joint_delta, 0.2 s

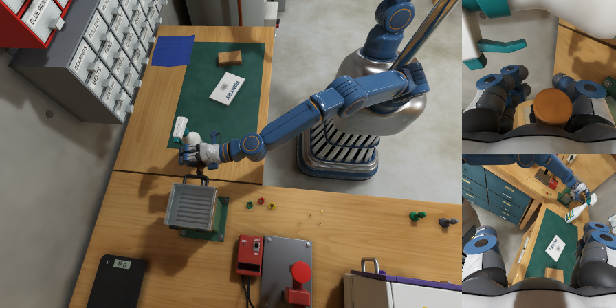R joints -7 14 -4 85 45 83 -31, 446 -52 1200, -3 89 -45, 89 23 40, 115, tips 0 -72 116, 15 70 117, -15 70 117. L joints 20 52 -25 41 89 24 -93, 753 554 1054, 96 18 -22, -23 0 -97, 30, tips 0 30 115, 15 -24 118, -16 -23 117. Torso joints 71. Camera 515 808 1762, 13 -37 -92, -99 -12 -9

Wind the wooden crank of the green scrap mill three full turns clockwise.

L503477524544535493436515t500506500i500491500m500491500
